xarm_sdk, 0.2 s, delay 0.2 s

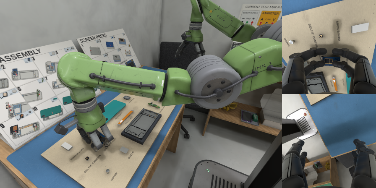R 418 -199 982, 0 2 -100, 93 -37 0, 126, tips 18 -74 147, 18 74 147, -18 74 147, -18 -74 147. L 550 403 851, -1 -3 -100, 98 -22 -1, 10, tips 18 14 130, 18 -12 129, -18 -17 130, -18 17 130. Base. Camera 264 616 1239, 42 -74 -53, -87 -49 0
right.set_servo_cartesian([418.0, -198.7, 982.1, -179.8, -0.9, 68.5])
right.set_gripper_position(850)
right.move_thumb(18.4, -73.8, 146.7)
right.move_index(18.4, 73.7, 146.7)
right.move_middle(-18.4, 73.7, 146.7)
right.move_ring(-18.4, -73.6, 146.7)
left.set_servo_cartesian([550.3, 403.3, 850.8, -179.6, 1.9, 77.3])
left.set_gripper_position(70)
left.move_thumb(18.4, 13.9, 129.5)
left.move_index(18.4, -12.5, 128.7)
left.move_middle(-18.4, -17.4, 130.4)
left.move_ring(-18.4, 16.7, 130.5)
base.move(0.0, 0.0, 0.0)

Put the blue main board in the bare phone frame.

right.set_servo_cartesian([417.7, -198.7, 982.2, -179.8, -0.9, 68.5])
left.set_servo_cartesian([510.6, 358.1, 865.2, -179.1, -8.1, 83.3])
left.set_gripper_position(98)
left.move_thumb(18.4, 15.6, 131.1)
left.move_index(18.4, -15.1, 131.1)
left.move_middle(-18.4, -14.6, 131.0)
left.move_ring(-18.4, 14.1, 130.5)
